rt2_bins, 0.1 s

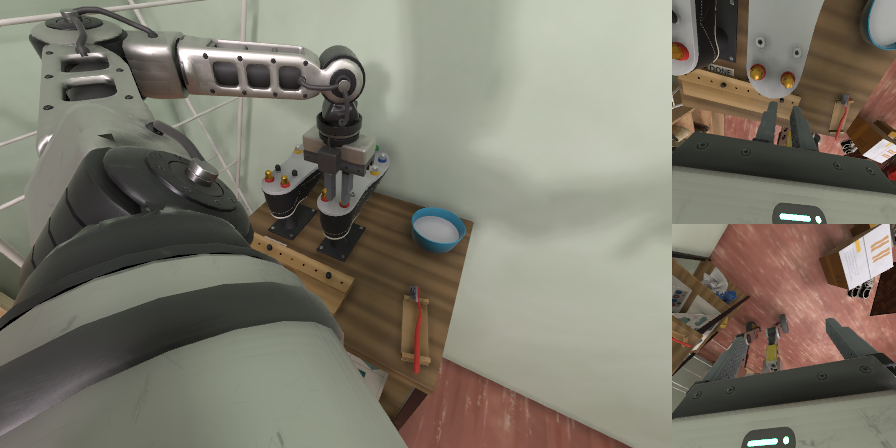R 379 -270 263, 0 0 -100, 0 -100 0, 110. L 307 416 203, 0 1 -100, 52 -85 -1, 20. Base. Head 58 44. Camera 83 69 526, 38 61 -69, 85 -53 0

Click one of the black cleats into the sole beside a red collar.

0 128 128 128 128 128 128 0 118 120 117 128 128 130 210 128 128 128 128 128
